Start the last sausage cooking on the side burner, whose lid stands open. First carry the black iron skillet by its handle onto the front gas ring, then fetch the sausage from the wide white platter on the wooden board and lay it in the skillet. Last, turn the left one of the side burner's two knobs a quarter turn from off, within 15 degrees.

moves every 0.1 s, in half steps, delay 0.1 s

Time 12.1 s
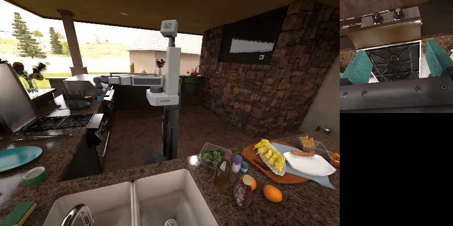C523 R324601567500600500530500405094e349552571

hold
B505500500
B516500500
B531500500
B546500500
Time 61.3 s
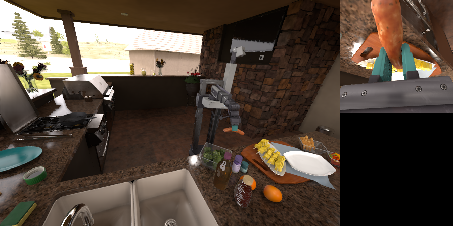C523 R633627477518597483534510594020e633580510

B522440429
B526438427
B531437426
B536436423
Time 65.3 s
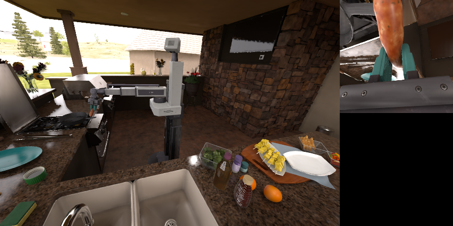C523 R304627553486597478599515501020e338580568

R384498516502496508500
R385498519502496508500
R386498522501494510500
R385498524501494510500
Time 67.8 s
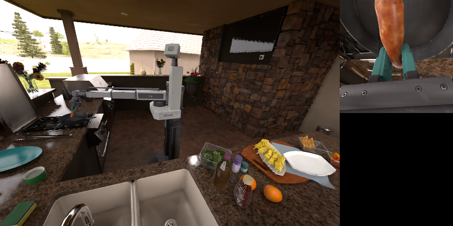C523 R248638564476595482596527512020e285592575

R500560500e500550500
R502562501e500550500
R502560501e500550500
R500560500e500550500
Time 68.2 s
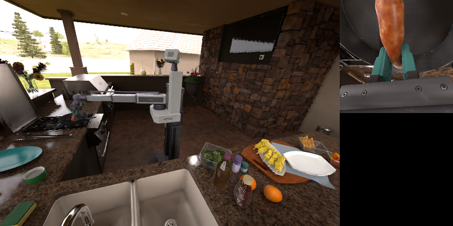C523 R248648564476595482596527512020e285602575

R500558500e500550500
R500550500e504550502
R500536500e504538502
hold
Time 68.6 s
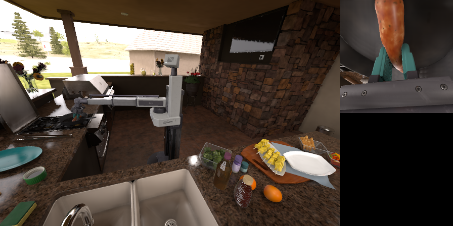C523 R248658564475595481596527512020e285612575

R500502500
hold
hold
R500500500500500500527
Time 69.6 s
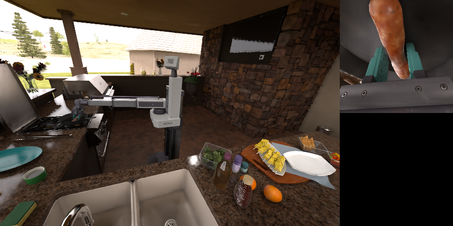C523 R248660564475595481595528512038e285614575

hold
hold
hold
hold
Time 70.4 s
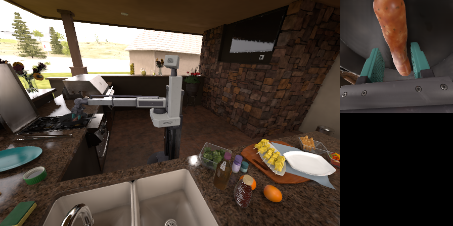C523 R248657564475595481595528512047e285612575

R500438500e504450502
R500438500e504450502
R500440500e502450501
R500450500e497450496
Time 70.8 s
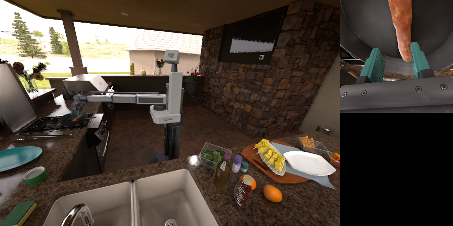C523 R248647564474595480595528511047e286602575

R500468500e497466496
hold
hold
hold
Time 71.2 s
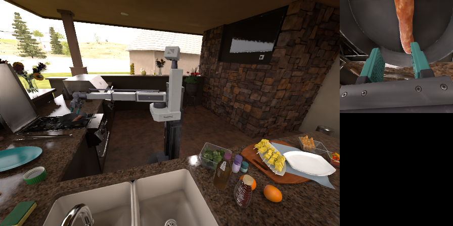C523 R248642564475595481595528512047e285595575

hold
R514496499498508504525
R530494498494516506500
R550490496488524509500
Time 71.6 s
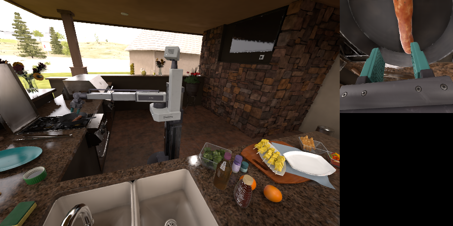C523 R249642563473594481595529509047e286596575

R562488495484530512500
R569486494481532515500
R572484494481534515500
R573482496479534514500
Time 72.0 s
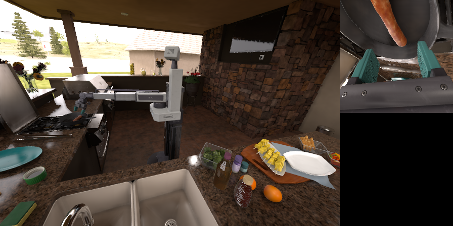C523 R263639563460589477592537484072e307595576

R574482497476534514500
R574480497474532513500
R573478499474532513500
R573476499475532512500
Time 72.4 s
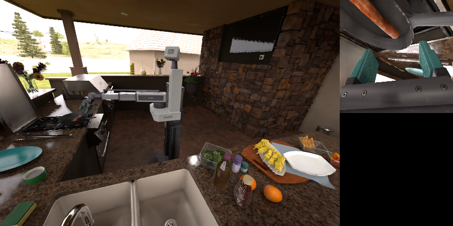C523 R277635562447581474581540458072e328596578

R575476500475530512500
R575476500474530511500
R574476502471528512500
R576474503471528512500
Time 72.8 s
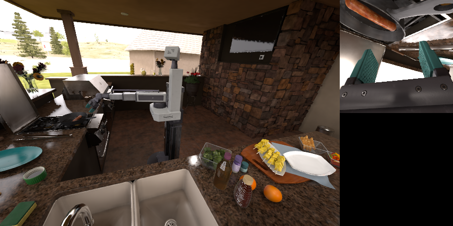C523 R290631563438573473570536438072e343595579

R578474504471528512500
R579472505469528511500
R577472505468526512500
R579472506468526512500
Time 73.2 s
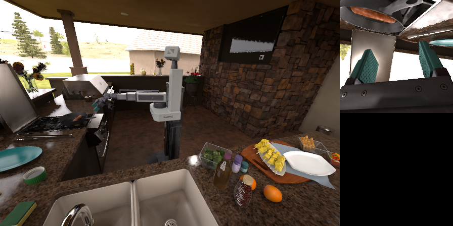C523 R306625564426561471552524418072e367596581

R579470509468524512500
R579470509467524510500
R575470509467522510500
R564474508473518508500
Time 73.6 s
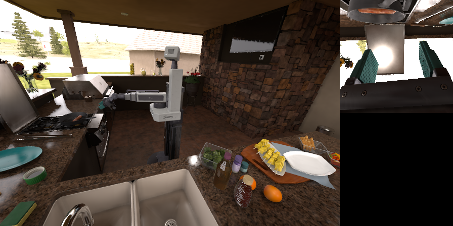C523 R320621566419551472538511408072e382596582

R549480506480514507500
R528488504488508505500
R511496501
hold
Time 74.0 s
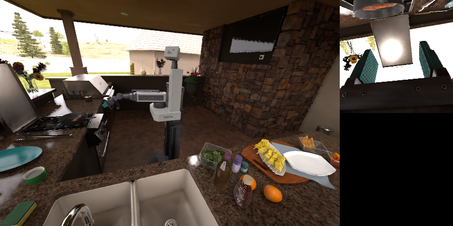C523 R328617567415544473530500405072e395595583

hold
R500504500
R502508501
R500516500e500516500
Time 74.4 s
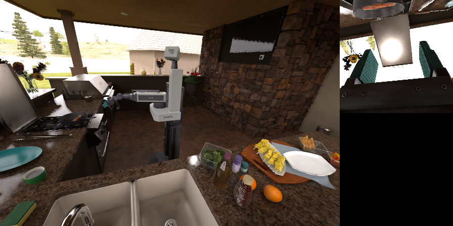C523 R328617567414544473530500405072e395596583

R500524500e499524502
R500534500e500532500
R500542500e500542500
R500550500e497546501
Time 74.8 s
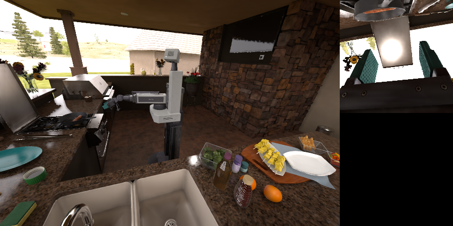C523 R328622567414544473530500405072e395600583

R500558500e497550501
R500564500e496550500
R500562500e496550500
R500560500e497550501
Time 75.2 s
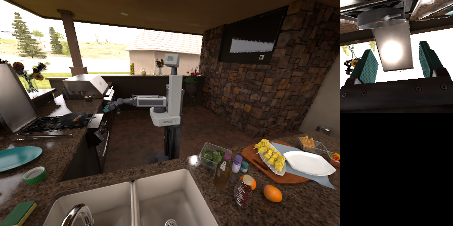C523 R328633567415546473530500405072e395609583

R500560500e498550499
R500558500e498550499
R500556500e500550500
R500556500e500550500
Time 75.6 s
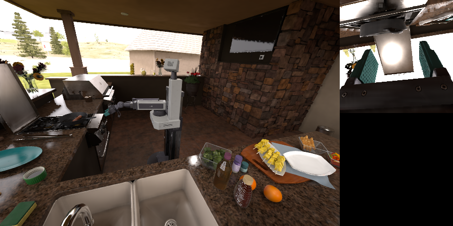C523 R328643567415546473530500405072e394619583

R500558500e499550502
R500558500e499550502
R500558500e499550502
R500558500e500550500
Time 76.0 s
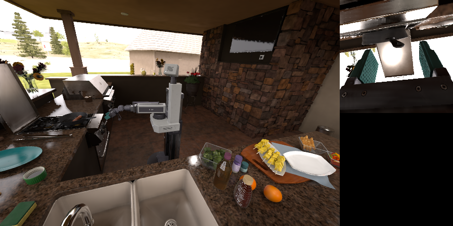C523 R328653567415546473531500405072e394629583

R500558500e498550499
R500558500e500550500
R500558500e499550502
R500558500e499550502
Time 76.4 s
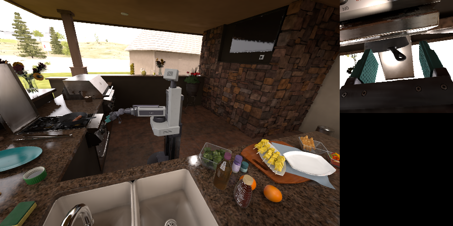C523 R328663567415546473530500405072e394639583

R500558500e500550500
R500556500e500550500
R500558500e500550500
R500558500e497550501
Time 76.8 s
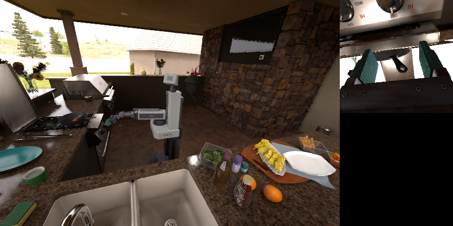C523 R328673567415546473530500405072e394649583

R500560500e497550501
R500558500e500550500
R500558500e500550500
R500558500e500550500
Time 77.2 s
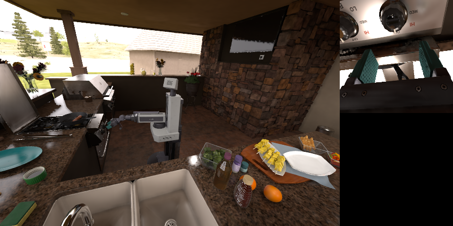C523 R328683567415546473530500405072e394659583

R500556500e500550500
R500554500e500550500
R500550500e502550501
R500542500e502546501
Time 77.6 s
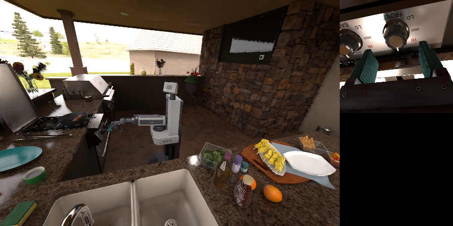C523 R328693567415545473530500405072e394669583

R500532500e502536501
R500520500e500520500
hold
hold
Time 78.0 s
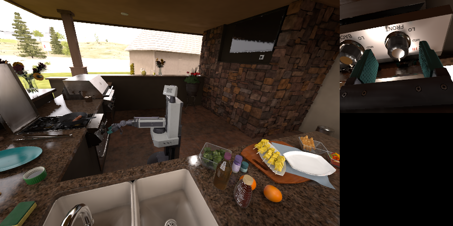C523 R328698567414544473530500405072e395677583

hold
R490500497
R478502495
R461502488
R453500486
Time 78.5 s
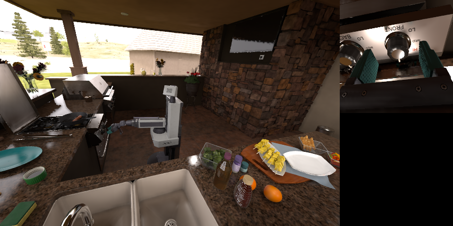C523 R327698566414544473530500405072e393677583

R448500483
R449500486498500499500
R457500488
R466500491
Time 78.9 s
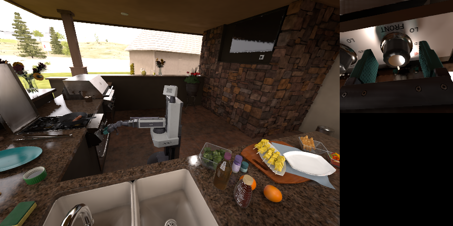C523 R317698563415544473530500405072e384677580

hold
R493500496
hold
R500500500500500500495
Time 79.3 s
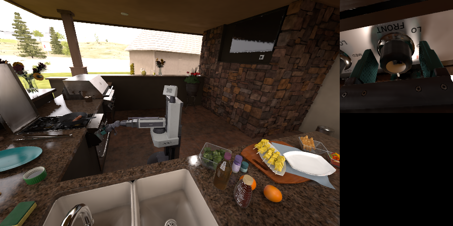C523 R313699562415544473530499405072e379677579

hold
hold
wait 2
R500500500500500500495
hold
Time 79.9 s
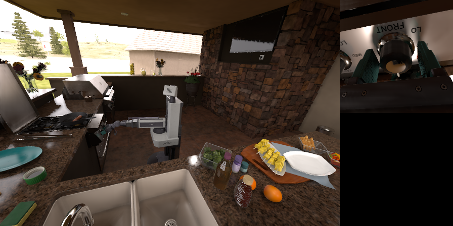C523 R313699562415544473530499405063e379677579

R500500500500500500495
hold
R500500500500500500495
hold
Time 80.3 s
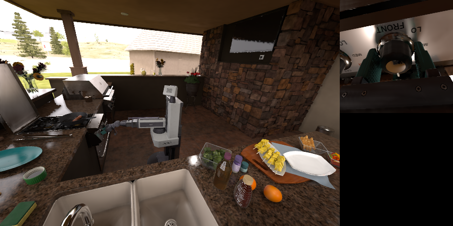C523 R313699562415544473530499405057e379677579

R500500500500500500495
hold
R501500498500500500495
hold
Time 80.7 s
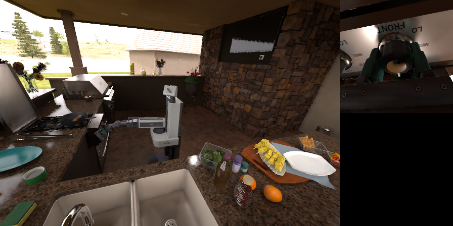C523 R313699562415544473530499405048e379677579

hold
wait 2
R501500498513492505500
R501500498529484509500
R501500498547476514500
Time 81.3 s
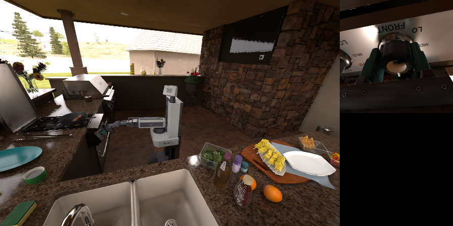C523 R313699562415544473531502405048e379677579

R501500498558470518500
R501500498565466519500
R501500498566466520500
R501500498568466521500
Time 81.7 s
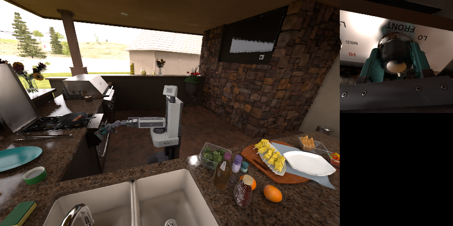C523 R313699562415544473547543423048e379677579

R501500498566466520500
R502500496568466521500
R502500496566466520500
R502500496568466521500
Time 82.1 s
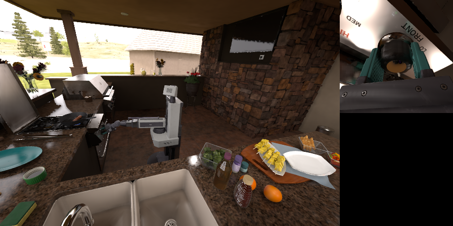C523 R313698563415544473552573455048e379677579

R502500496566466520500
R502500496557470517500
R502500496543478512500
R502500496527486508500
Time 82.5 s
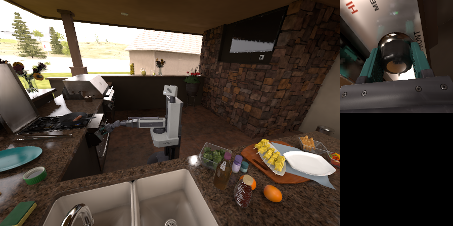C523 R312698563414544473546589500048e379677579

hold
hold
hold
R502502496500500500524
hold
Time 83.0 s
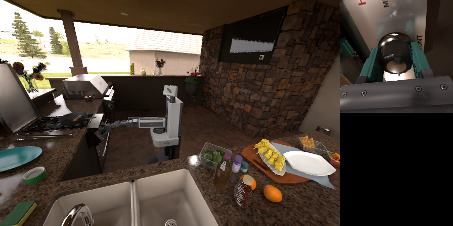C523 R312698563414544473542590513048e379677579

hold
hold
hold
hold
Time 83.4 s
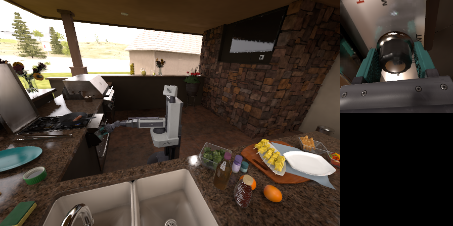C523 R313699562414544474542590513065e379677578

hold
hold
R510500503
R526500507
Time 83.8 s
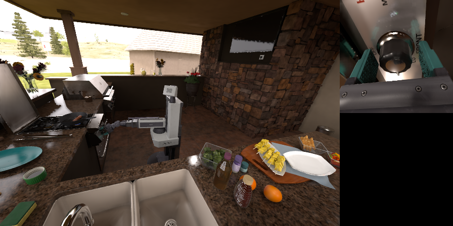C523 R313699562414544473542590513072e379677579

R547500514
R565500519
R571500520
R563500518
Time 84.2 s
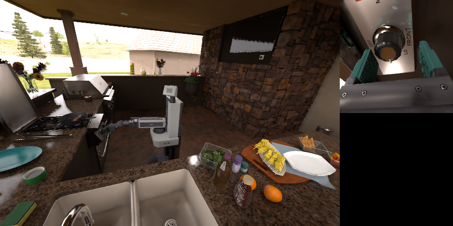C523 R322698565414544473542590513072e387677581

R541500513
R519502506
hold
hold
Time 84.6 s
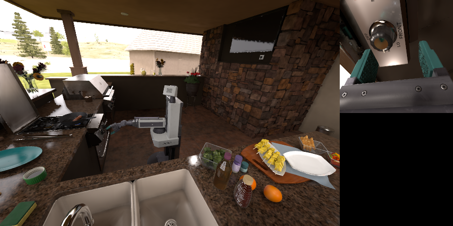C523 R329698567414544473542590513072e396677583

hold
hold
R500500500
hold
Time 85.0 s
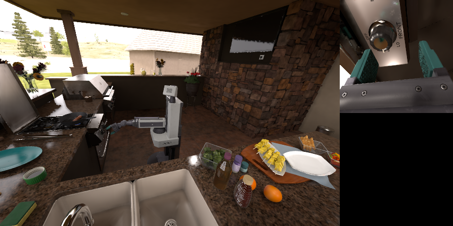C523 R329699567414544473542590513072e396677583

hold
hold
hold
hold
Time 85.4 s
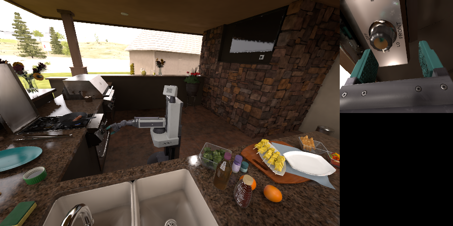C523 R329698567414544473542590513072e396677583

done
